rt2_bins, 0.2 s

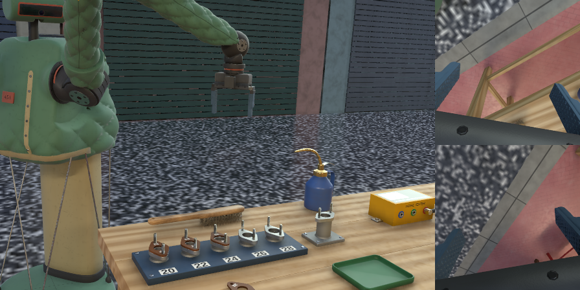R 538 75 332, 0 0 -100, 0 100 0, 110. L 83 797 243, 0 0 -100, 0 100 0, 110. Camera 1470 1233 454, -92 -32 -22, -34 94 4

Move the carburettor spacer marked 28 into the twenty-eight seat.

0 128 128 128 128 128 128 0 135 130 126 128 128 123 9
